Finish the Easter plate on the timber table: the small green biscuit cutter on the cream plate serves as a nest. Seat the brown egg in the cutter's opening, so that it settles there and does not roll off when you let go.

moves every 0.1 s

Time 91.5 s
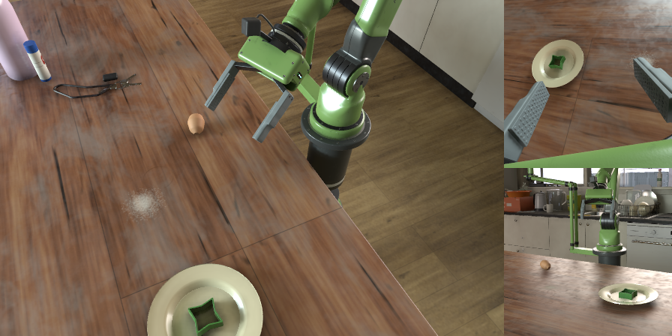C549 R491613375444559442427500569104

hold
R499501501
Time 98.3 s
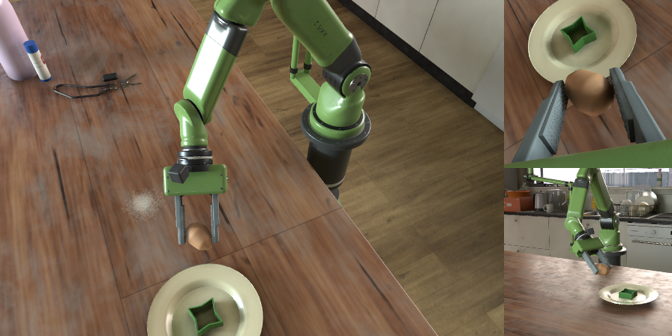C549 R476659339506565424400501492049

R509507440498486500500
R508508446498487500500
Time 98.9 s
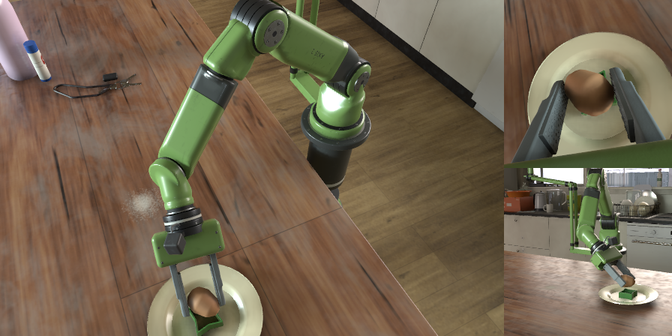C549 R480664312523563426405500469049

R500503495
hold
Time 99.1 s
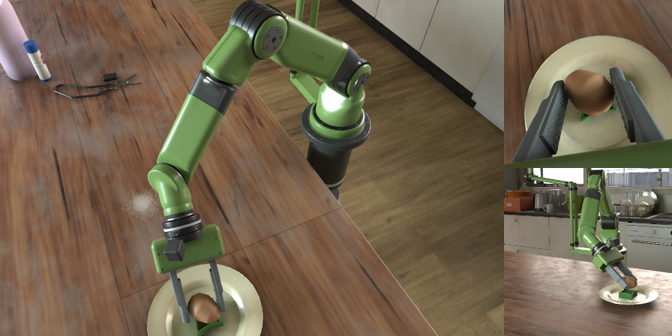C549 R480664310524563426405500469049

hold
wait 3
R500502500
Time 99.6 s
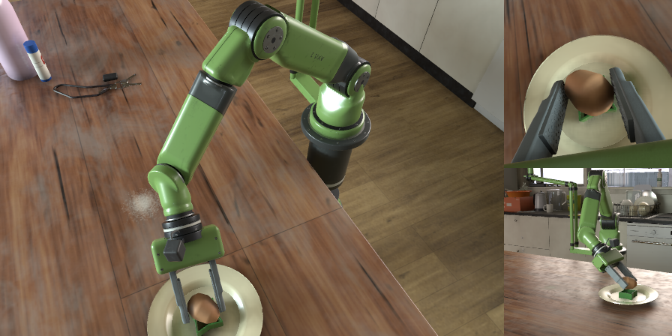C549 R480664310524563426405499469049

R500503500
R500505500
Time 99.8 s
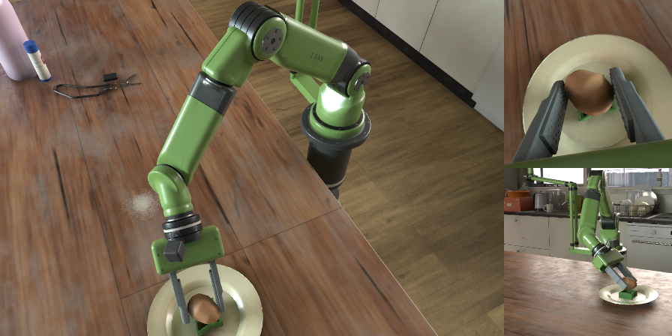C549 R480665310524563426405500469049

R500505501
R500505501
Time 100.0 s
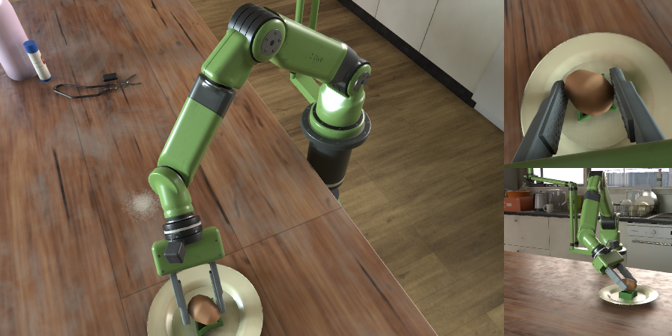C549 R480666310524563426405500469049

R500505501
R500504500
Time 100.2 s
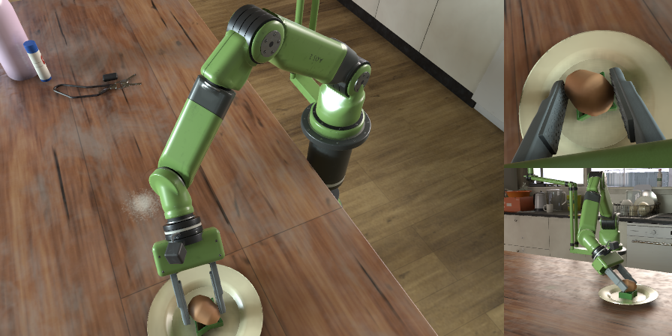C549 R480667311524563426405499469049

R500503500
R500503500
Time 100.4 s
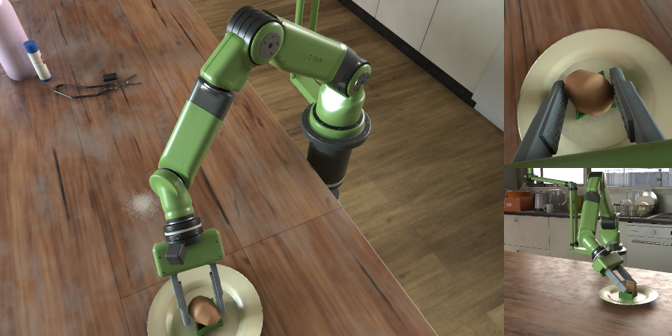C549 R480668311524563426405499469049

R500503500
R500500500
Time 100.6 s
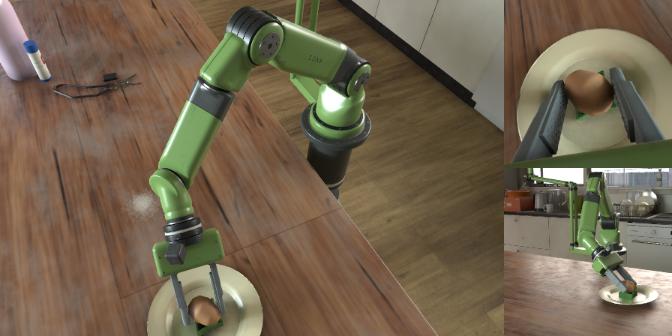C549 R480668311524563426405500469049

hold
hold
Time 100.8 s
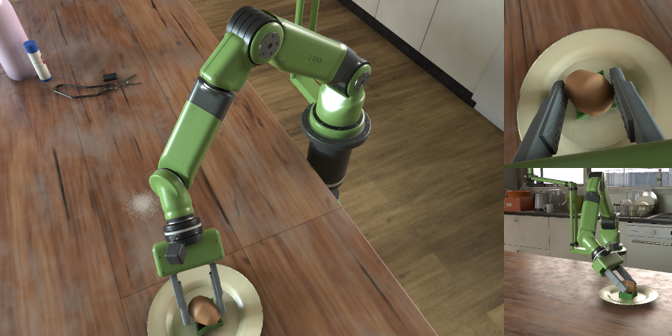C549 R480668311524563426405500469049

hold
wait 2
R500500500500500500516
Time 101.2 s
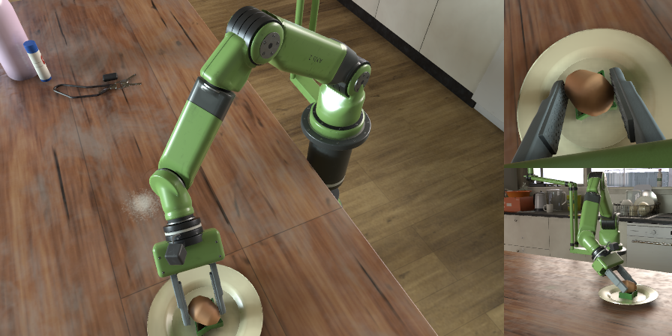C549 R480668311524563426405499469049

hold
hold
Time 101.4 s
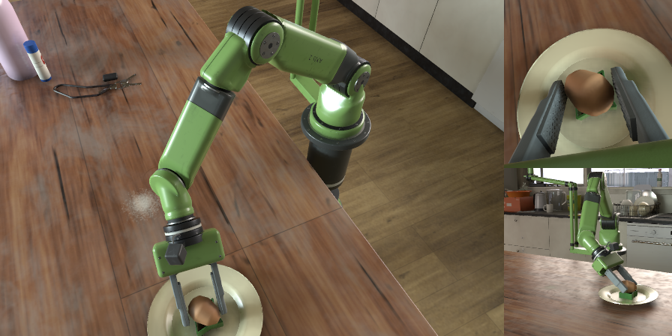C549 R480668311524563426405499469052

hold
R500498501
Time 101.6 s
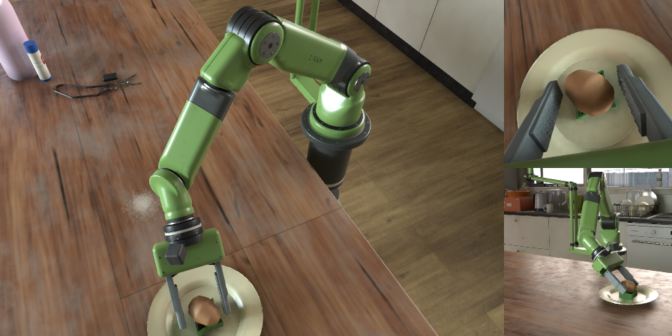C549 R480668311524563426405499469065

R499491504
R497482508500500500539
